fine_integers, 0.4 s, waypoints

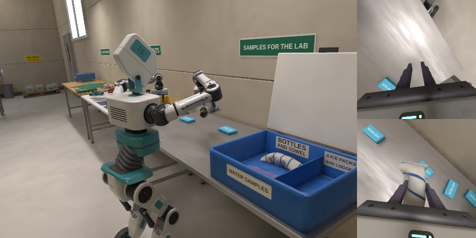R 584 -135 253, 48 8 -87, 36 -93 11, 58. L 512 317 182, 0 0 -100, -74 68 0, 30. Base. Camera -794 -1277 687, 66 70 -28, 71 -70 -7
58391,-13476,25256,29686,6015,7832,5757,51165,31722,18185,12608,-28761,-59,3025,0,0,0

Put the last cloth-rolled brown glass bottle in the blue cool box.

57181,-14611,26353,29893,4983,7670,4759,51162,31740,18177,12611,-28767,-67,3026,-1,3,2
